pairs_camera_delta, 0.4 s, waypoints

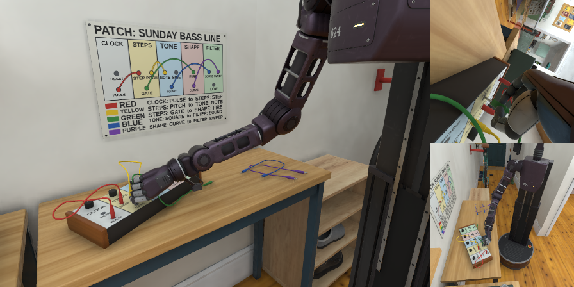R -216 134 634, -88 29 39, -28 34 -90, 0, tips 15 29 90, 16 46 92, 6 38 53, -9 36 47, -18 35 43. Base. Camera 378, -2 -96 -28

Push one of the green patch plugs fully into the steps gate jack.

position x=+0 y=-1 z=-4 grip=-1 thumb thumb_x=+1 thumb_y=+5 thumb_z=-2 index index_x=+1 index_y=-5 index_z=-3 middle middle_x=+0 middle_y=+0 middle_z=+0 ring ring_x=+0 ring_y=+0 ring_z=+0 little little_x=+0 little_y=+0 little_z=+0 | base forward=+0 left=+0 turn_left=+0.0
